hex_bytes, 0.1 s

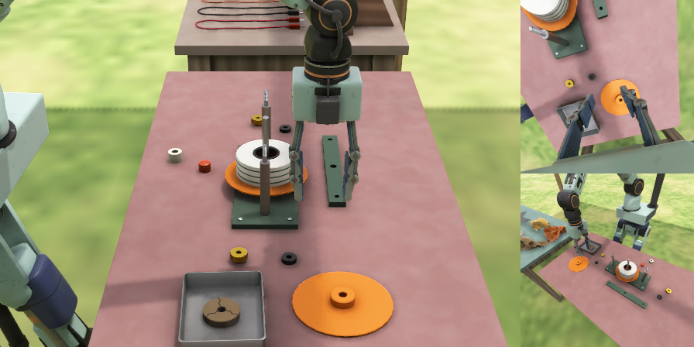R 91 643 1068, 0 100 0, 100 0 -2, 60. Base. Camera 805, 0 50 86, 100 1 0

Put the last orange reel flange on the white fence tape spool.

71785189E800800800914800800800
